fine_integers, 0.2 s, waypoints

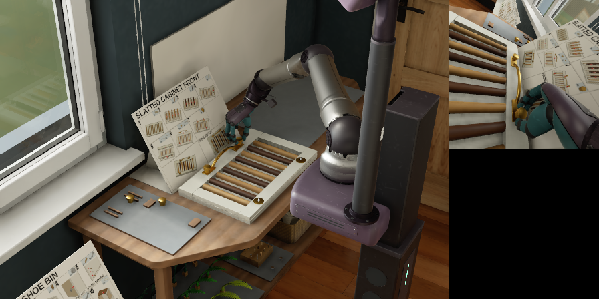R 595 -279 58, 0 0 -100, 49 87 0, 19, tips 14 26 124, 24 60 126, 6 60 125, -10 40 65, -21 39 58. Base. Camera -540 1453 1382, 47 -69 -55, -83 -56 -1
59468,-27933,5823,-7870,-30388,-5,1863,1410,2646,12407,2394,5969,12579,632,6050,12479,-994,3991,6478,-2116,3928,5834,0,0,0

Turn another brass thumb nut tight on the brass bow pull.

59448,-28041,5934,-16905,-26514,64,363,1610,3946,12107,2294,5069,12279,632,5350,12279,-994,3991,6178,-2016,3928,5534,0,-13,0
